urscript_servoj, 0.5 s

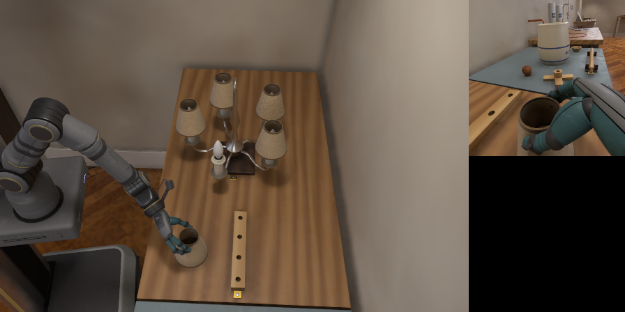R joints 14 29 5 124 63 -44 32, 514 -180 93, 74 -12 -66, -16 -99 0, 62, tips 13 5 105, 17 80 107, 3 78 105. Torso joints 495. Base. Camera 563 -802 1165, 9 65 -76, 99 -13 1
servoj([0.2375, 0.5033, 0.0817, 2.1682, 1.1051, -0.7619, 0.5669])
rq_move(60)
set_thumb([0.013, 0.005, 0.105])
set_index([0.017, 0.080, 0.107])
set_middle([0.003, 0.078, 0.105])
set_torso([0.495])
set_base([0.000, 0.000, 0.0000])

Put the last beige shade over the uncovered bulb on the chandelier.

servoj([0.1799, 0.2749, 0.1273, 2.1006, 1.5351, -0.7603, 0.1295])
rq_move(107)
set_thumb([0.013, 0.011, 0.104])
set_middle([0.004, 0.072, 0.105])
set_base([0.000, 0.000, 0.0002])
